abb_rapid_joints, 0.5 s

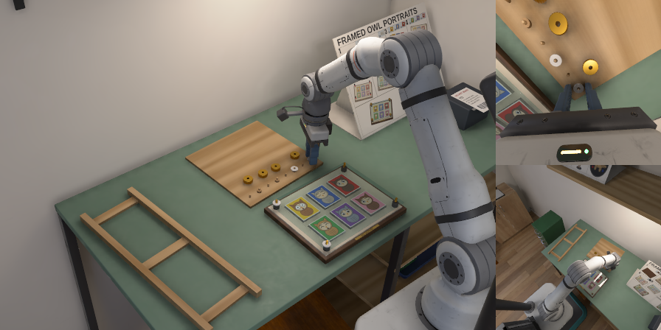R joints 9 38 95 0 47 -74, 625 -88 25, 0 0 -100, 91 -42 0, 26. Torso joints 508. Base. Camera -319 810 1032, 63 -46 -63, -58 -81 0
MoveAbsJ [8.9,37.7,95.0,0.0,47.2,-74.3], vmax, fine, tool0;
g_MoveTo 25.7;
Set_torso [507.8];
Set_base [0.0,0.0,0.0];

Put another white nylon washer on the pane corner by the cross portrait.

MoveAbsJ [8.8,37.0,94.7,0.0,48.2,-74.3], vmax, fine, tool0;
g_MoveTo 8.7;
Set_base [0.1,0.0,0.0];
